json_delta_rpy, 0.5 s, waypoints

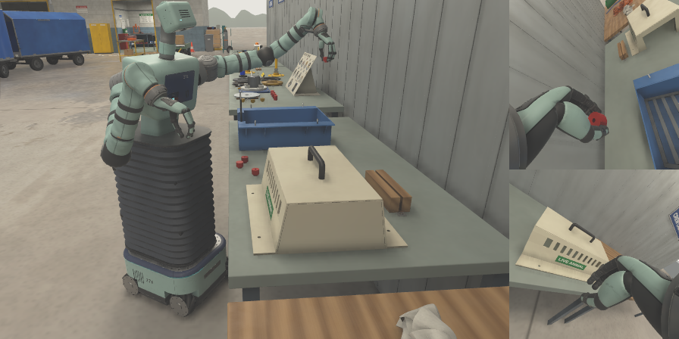R 488 -422 225, 17 9 -98, 98 -1 17, 17, tips 13 24 105, 17 54 105, 3 54 106. L 599 457 361, 0 1 -100, -91 41 0, 21, tips 13 -21 104, 18 -54 105, 4 -55 105. Base. Camera 1141 -1194 507, -45 81 -37, 88 48 -2

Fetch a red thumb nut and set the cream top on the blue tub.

{"right": {"position": {"x": 0.1, "y": 0.5, "z": 0.3}, "grip": 0.30, "thumb": {"thumb_x": 30.8, "thumb_y": 19.5, "thumb_z": -8.0}, "index": {"index_x": 2.6, "index_y": 32.5, "index_z": -3.4}, "middle": {"middle_x": 0.0, "middle_y": 23.1, "middle_z": 2.5}}, "left": {"position": {"x": 0.3, "y": 0.3, "z": -0.4}, "rotation": {"roll": 0.0, "pitch": -0.1, "yaw": 0.0}, "grip": 0.08, "thumb": {"thumb_x": 1.1, "thumb_y": -12.2, "thumb_z": -2.9}, "index": {"index_x": -0.5, "index_y": 7.3, "index_z": -2.1}, "middle": {"middle_x": 0.2, "middle_y": 4.9, "middle_z": -1.7}}}
